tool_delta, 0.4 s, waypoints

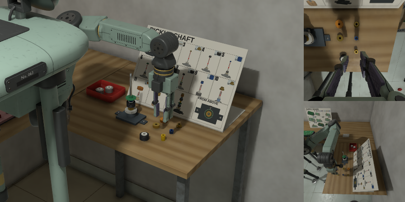R 46 850 1457, 0 100 0, 83 0 -56, 32. Base. Camera 953, 1 48 88, 100 -1 0

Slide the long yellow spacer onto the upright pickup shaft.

R498507569499500500500
